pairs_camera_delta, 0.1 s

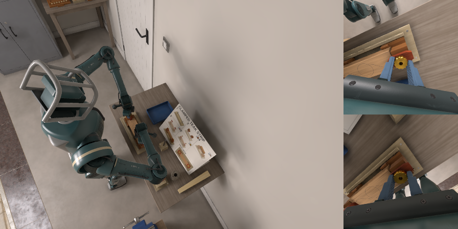R -207 178 1332, -11 46 88, 7 89 -45, 31. L -314 1 1409, -9 45 89, 9 -88 46, 31. Base. Camera 2189, 10 -46 -88

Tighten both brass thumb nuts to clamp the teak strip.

R: position x=+3 y=-2 z=+0 rotation rx=-2.7 ry=+12.5 rz=+22.7 grip=-31 | L: position x=-1 y=+0 z=+1 rotation rx=-1.9 ry=+11.3 rz=+23.4 grip=-31
